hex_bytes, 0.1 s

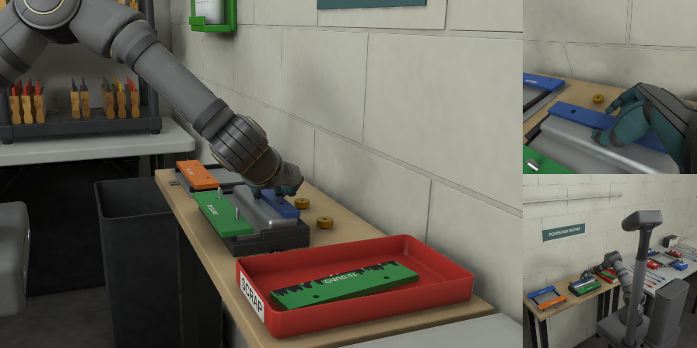R 17 286 879, -26 70 67, 94 3 34, 20, tips 13 16 104, 13 61 105, 5 37 62. Base. Camera 342, 0 27 96, 100 0 0

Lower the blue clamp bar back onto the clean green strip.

800800800800800800B517FB7F17FD800800800800800800800800800
